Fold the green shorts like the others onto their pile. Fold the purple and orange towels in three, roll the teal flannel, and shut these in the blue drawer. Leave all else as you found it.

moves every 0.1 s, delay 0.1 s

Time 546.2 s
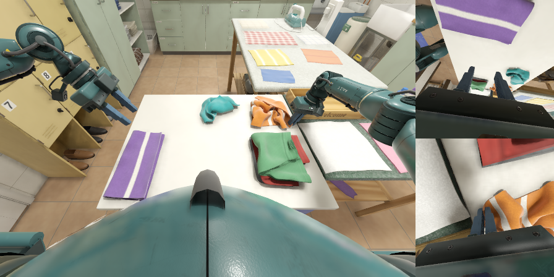C552 R597627376482598500402482500004e595551306 L443577337548588499503500600045e373532276 E500552

R499495501500500498500
R498487502500500496500
R497477504501500494500
R495470504502500492500
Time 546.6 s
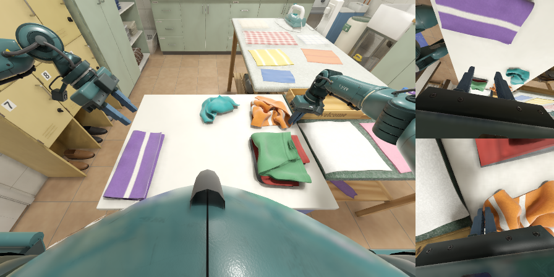C552 R596624376484599500401484499004e596549305 L443577337548588499503500600045e373532276 E500552

R494463504503500490500
R493460504503500490500
R492458505505500493500
R490458506507499496500
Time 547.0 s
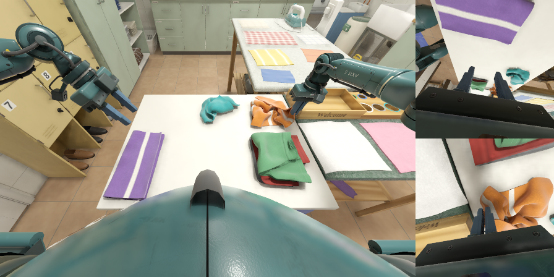C552 R594610378497600504400497499004e601539303 L443577337548588499503500600045e373532276 E500552

R489459507508498498500
R488459507508497498500
R488458507508497499500
R488458507509497499500
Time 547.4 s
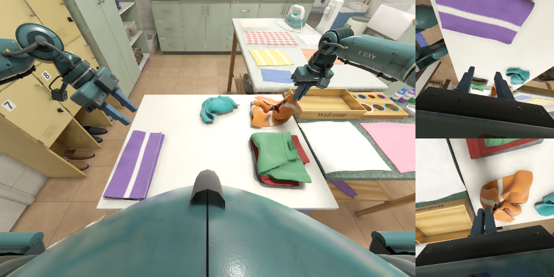C552 R589593381501599515400501496004e605530301 L443577337548588499503500600045e373532276 E500552

R488459507509498499500
R487459507509498499500
R488458507509497499500
R488458506509497499500
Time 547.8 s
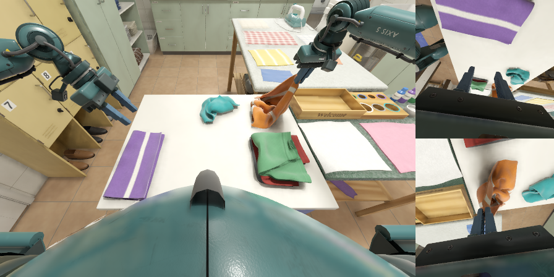C552 R584575384501596528400503493004e607523298 L443577337548588499503500600045e373532276 E500552

R489458505509497500500
R489458505509497500500e500482495
R490457504509497499500
R491457503509497499500
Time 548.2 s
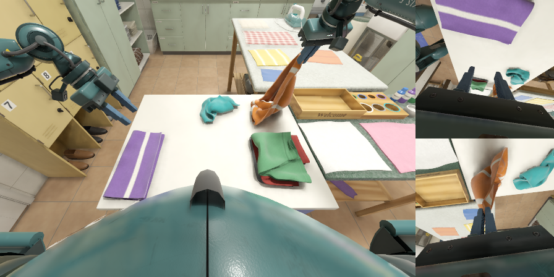C552 R579558386500592540401505490004e607517296 L443577337548588499503500600045e373532276 E500552

R492455502509496498500
R494453501509496497500
R495449500509496496500
R495446499509495495500
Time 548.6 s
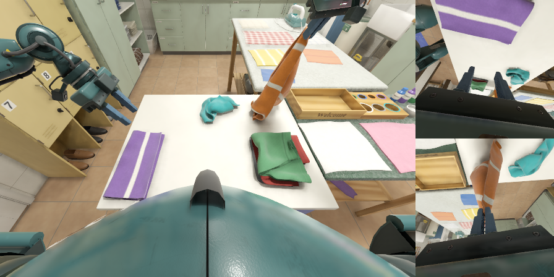C552 R576539388500585552401509486004e607511294 L443577337548588499503500600045e373532276 E500552

R495444498509495495500
R496444497509495496500
R496444496510495496500
R496446496510496496500
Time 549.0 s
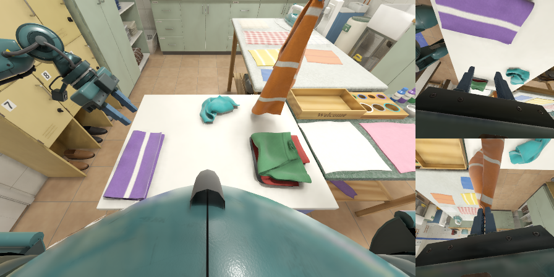C552 R574516387502578563403518481004e605503293 L443577337548588499503500600045e373532276 E500552

R496450495509496496500e493481493
R495455495509495496500e494482492
R495461494509495496500e498487492
R495469494509496496500
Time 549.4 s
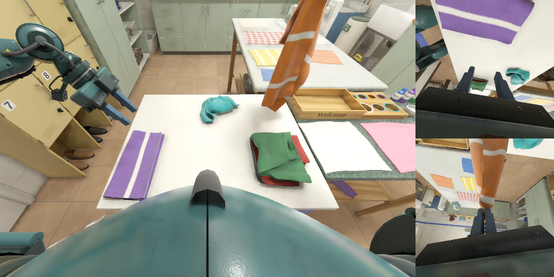C552 R572495385502569572406526478004e602496290 L443577337548588499503500600045e373532276 E500552

R496482496506497497500
R498494499
hold
hold
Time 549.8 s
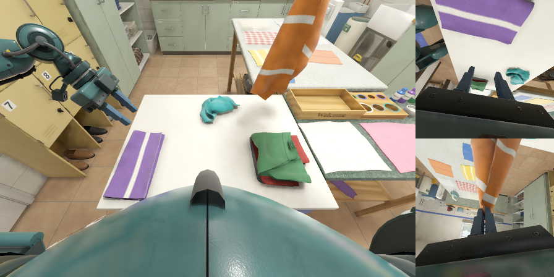C552 R571486383501563578408532476004e602494288 L443577337548588499503500600045e373532276 E500552

hold
R497496497503498498500 L500500500500500499500
R492492493505496496500 L501500500500500498500
R484493488503494495500 L503498500500500495500
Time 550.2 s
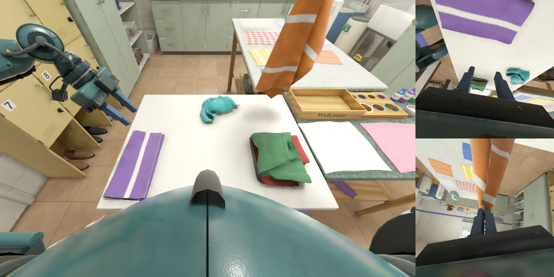C552 R570486383501562579409533475004e602494288 L443577337548588499503500600045e373532276 E500552

R476497485499494495500 L505497500500499492500
R466500482497493495500 L507496500500499490500
R459500479496493494500 L509496499500499489500
R454500476496493494500 L512494499500499489500
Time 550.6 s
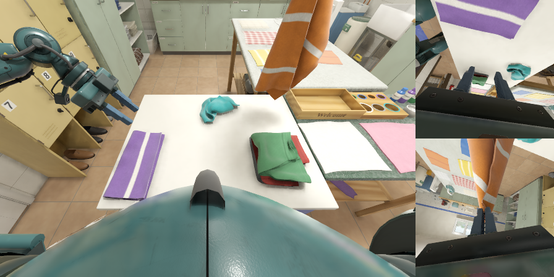C552 R561484377498561579414539468004e602492287 L444576337557582499502500600045e372533275 E500552

R450500474497493494500 L513494499499500489500
R449500473497493494500 L514493499499500490500
R451501474497493495500 L515493499500499490500
R455501474496493495500e478485500 L515493499500499490500
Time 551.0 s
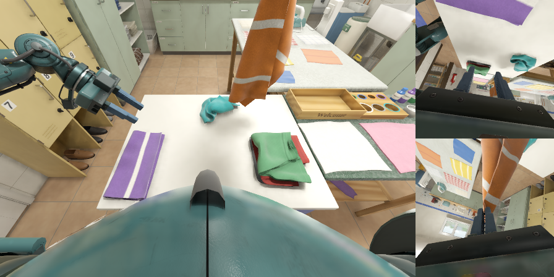C552 R541484367496565576421544458004e595487288 L450573336569573499502500600045e372535274 E500552

R461501475496493494500 L515493499500499489500
R470500478496493494500 L515493499500500489500
R478501481495493495500 L515492499500500489500
R485504483494494495500 L515492499500500488500
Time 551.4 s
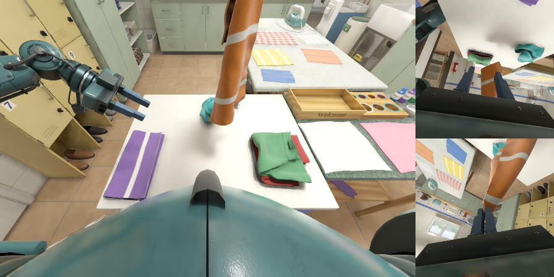C552 R525484357494569572429548449004e586481289 L456570336579562500500500600045e372537273 E500552

R490507483492495495500 L515492499500499486500
R492511484491495495500 L514492499500499485500
R493514485491495495500 L514492499500500486500
R494517486490495495500 L515491499500500486500
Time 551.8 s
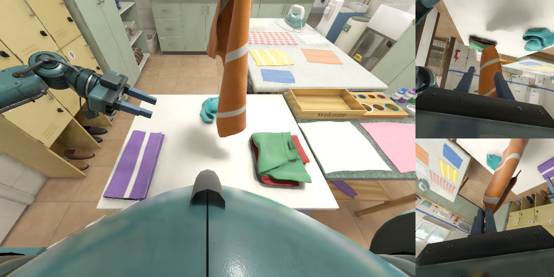C552 R519487350494576564437547438004e583480289 L462567336589546500500500600045e372540273 E500552

R495519487490495495500 L516491499499500486500
R496519489491495496500 L515491499500500486500
R498518490493496496500 L513492499500500488500e503506504
R499514493494497497500 L510494499500500491500
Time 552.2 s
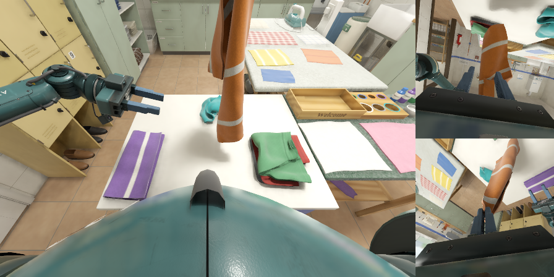C552 R517494345496585553444542428004e581481291 L469563335596527500500500600045e373544274 E500552

R500510495495498498500 L507495499500500493500
R500506498 L504498499
hold
hold
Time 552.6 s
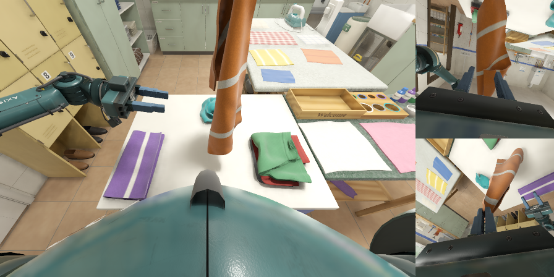C552 R517499342497588547448539424004e581482292 L472561335599517500500500600045e373546275 E500552

hold
hold
hold
hold
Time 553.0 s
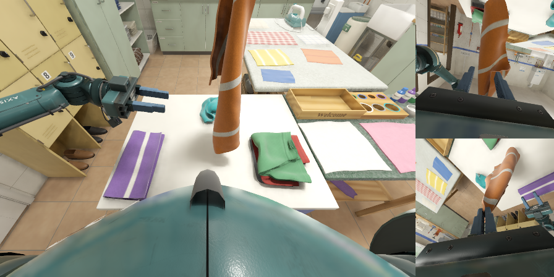C552 R517499343497588547448539424004e581482292 L472561335599517500500500600045e373546275 E500552

hold
hold
hold
hold
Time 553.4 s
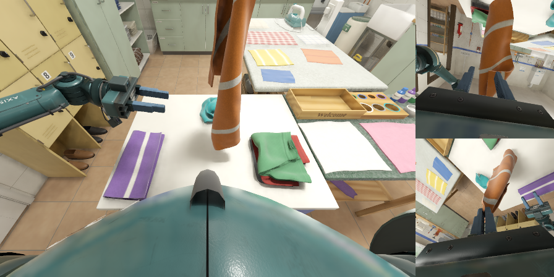C552 R517499343497588547448539424004e581482292 L472561335598517500500500600045e373546275 E500552

hold
hold
hold
hold
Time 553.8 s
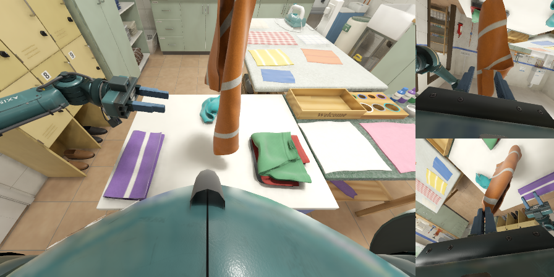C552 R517499343497588547448539424004e581482292 L472561335598517500500500600045e373546275 E500552

hold
hold
hold
hold
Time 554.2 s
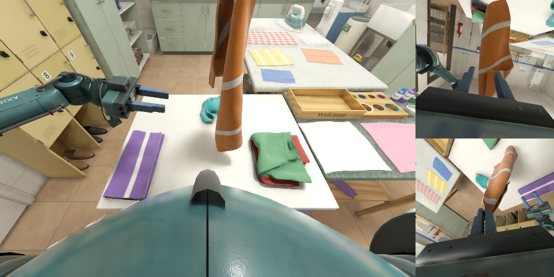C552 R517499343497588547448539424004e581482292 L472561335598517500500500600045e373546275 E500552

hold
hold
hold
hold
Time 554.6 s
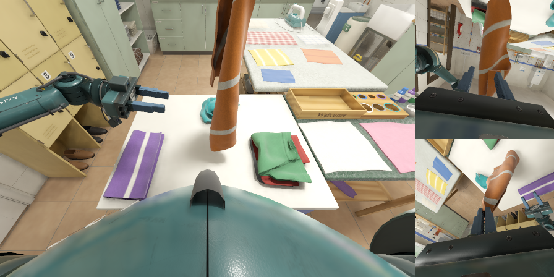C552 R517499343497588547448539424004e581482292 L472561335598517500500500600045e373546275 E500552

hold
hold
hold
hold
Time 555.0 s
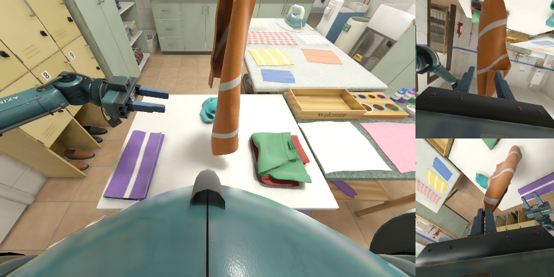C552 R517499343497588547448539424004e581482292 L472561335598517500500500600045e373546275 E500552

hold
hold
hold
hold
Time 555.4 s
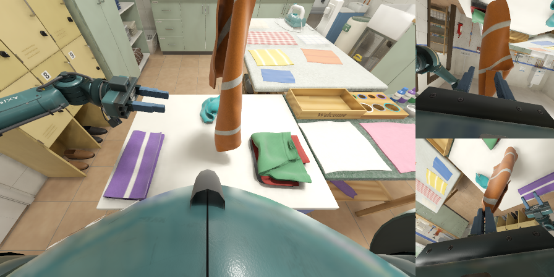C552 R517499343497588547448539424004e581482292 L472561335598517500500500600045e373546275 E500552

hold
hold
hold
hold
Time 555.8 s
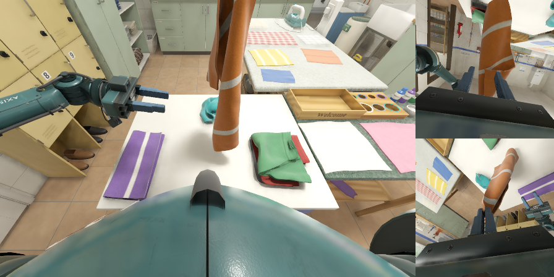C552 R517499343497588547448539424004e581482292 L472561335598517500500500600045e373546275 E500552

hold
hold
hold
hold
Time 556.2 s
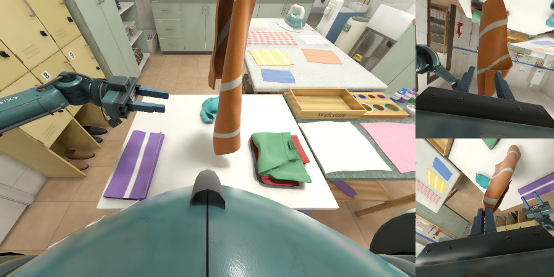C552 R517499343497588547448539424004e581482292 L472561335598517500500500600045e373546275 E500552

hold
hold
hold
hold
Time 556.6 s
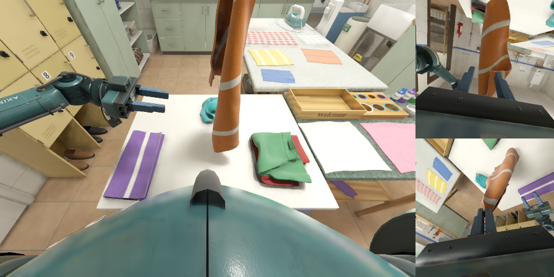C552 R517499343497588547448539424004e581482292 L472561335598517500500500600045e373546275 E500552

hold
hold
hold
hold
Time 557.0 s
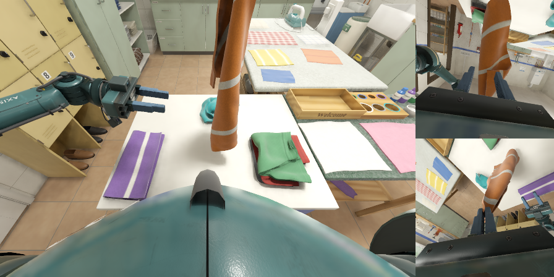C552 R517499343497588547448539424004e581482292 L472561335598517500500500600045e373546275 E500552

hold
hold
hold
hold
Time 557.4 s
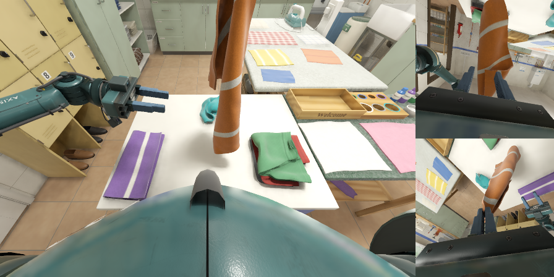C552 R517499343497588547448539424004e581482292 L472561335598517500500500600045e373546275 E500552

hold
hold
hold
hold
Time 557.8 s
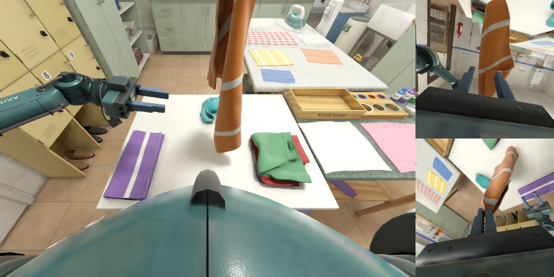C552 R517499343497588547448539424004e581482292 L472561335598517500500500600045e373546275 E500552

hold
hold
hold
hold
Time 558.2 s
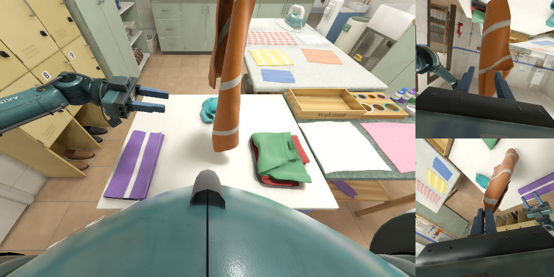C552 R517499343497588547448539424004e581482292 L472561335598517500500500600045e373546275 E500552

hold
hold
hold
hold
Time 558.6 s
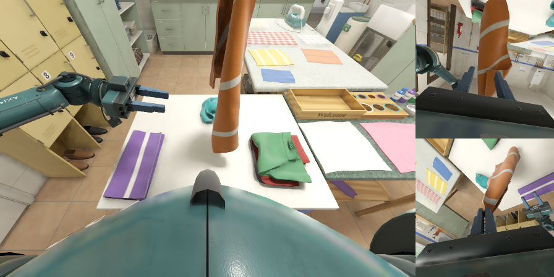C552 R517499343497588547448539424004e581482292 L472561335598517500500500600045e373546275 E500552

hold
hold
hold
hold
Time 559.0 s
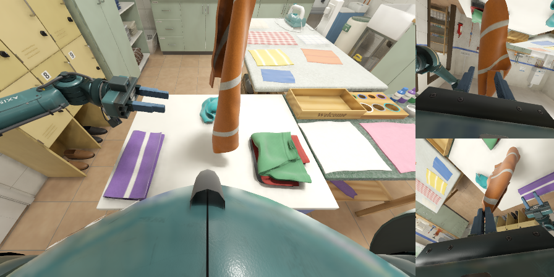C552 R517499343497588547448539424004e581482292 L472561335598517500500500600045e373546275 E500552

hold
hold
hold
hold
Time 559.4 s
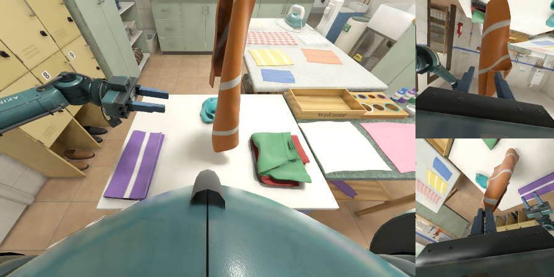C552 R517499343497588547448539424004e581482292 L472561335598517500500500600045e373546275 E500552

hold
hold
hold
hold
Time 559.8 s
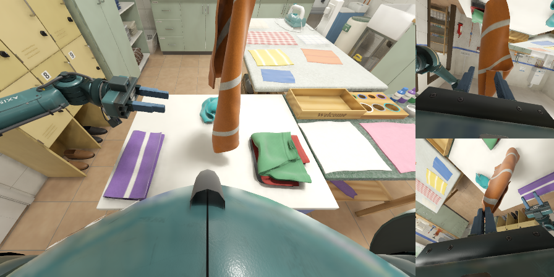C552 R517499343497588547448539424004e581482292 L472561335598517500500500600045e373546275 E500552

hold
hold
R500500500500501501500 L501499501500499500487
R500500500500503501500 L502498502
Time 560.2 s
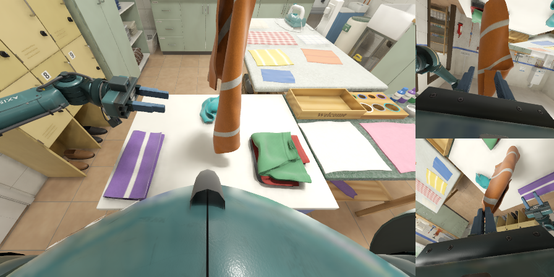C552 R517499343497588547448539424004e581482292 L472561335598517500500500600045e373546275 E500552

R500499501499504502500 L503498503500498500500
R500499501499506503500 L504498503500497500500
R500499501500508504500 L505497503500496500500
R500500501500509505500 L505497504500495500500
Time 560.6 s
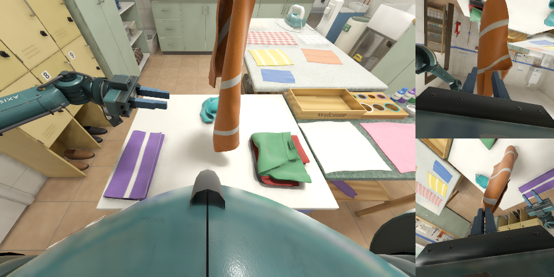C552 R517499343497588547442537427004e581482292 L473561336598517503497500600032e373546275 E500552

R500499501500508505500 L505497505500495500500
R500499502499509505500 L505497505500495500500
R500499502499509505500 L505496505500495500500
R500500501500509505500 L505496504500495500500
